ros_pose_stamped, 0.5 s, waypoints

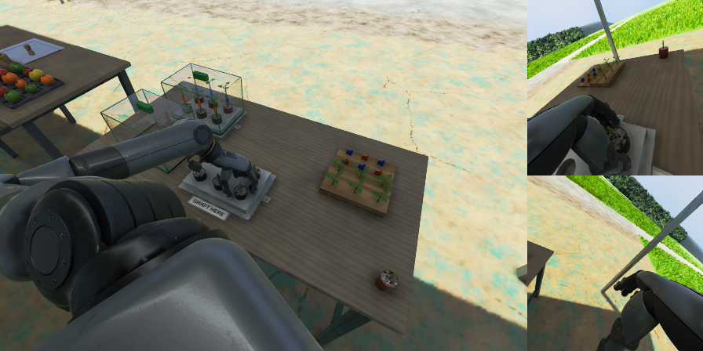R 514 -304 1319, 0 0 -100, 100 0 0, 96, tips 17 -13 122, 29 106 123, 6 107 125, -18 107 121. L 307 432 877, -10 -24 -97, -93 38 0, 52, tips 17 -12 124, 27 -81 125, 6 -81 125, -13 -40 65. Base. Head 52 50. Camera 98 60 1446, 40 50 -77, 78 -62 0
right_pose: {position: {x: 0.5136, y: -0.3037, z: 1.3188}, orientation: {x: -0.707, y: -0.707, z: 0.000, w: 0.000}}
right_gripper: {position: 0.0960}
right_thumb: {thumb_x: 0.0168, thumb_y: -0.0127, thumb_z: 0.1219}
right_index: {index_x: 0.0291, index_y: 0.1060, index_z: 0.1235}
right_middle: {middle_x: 0.0056, middle_y: 0.1070, middle_z: 0.1246}
right_ring: {ring_x: -0.0180, ring_y: 0.1068, ring_z: 0.1211}
left_pose: {position: {x: 0.3070, y: 0.4318, z: 0.8771}, orientation: {x: 0.553, y: -0.823, z: 0.071, w: 0.110}}
left_gripper: {position: 0.0523}
left_thumb: {thumb_x: 0.0166, thumb_y: -0.0122, thumb_z: 0.1238}
left_index: {index_x: 0.0266, index_y: -0.0806, index_z: 0.1249}
left_middle: {middle_x: 0.0056, middle_y: -0.0813, middle_z: 0.1252}
left_ring: {ring_x: -0.0131, ring_y: -0.0401, ring_z: 0.0645}
base: {forward: 0.0000, left: 0.0000, turn_left: 0.000}
head: {pan: 0.899, tilt: 0.873}

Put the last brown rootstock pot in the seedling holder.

left_pose: {position: {x: 0.3077, y: 0.4341, z: 0.8972}, orientation: {x: 0.553, y: -0.823, z: 0.071, w: 0.110}}
left_gripper: {position: 0.0528}
left_thumb: {thumb_x: 0.0168, thumb_y: -0.0124, thumb_z: 0.1238}
left_index: {index_x: 0.0269, index_y: -0.0808, index_z: 0.1249}
left_middle: {middle_x: 0.0056, middle_y: -0.0814, middle_z: 0.1251}
left_ring: {ring_x: -0.0132, ring_y: -0.0403, ring_z: 0.0667}
base: {forward: -0.0001, left: 0.0000, turn_left: 0.000}
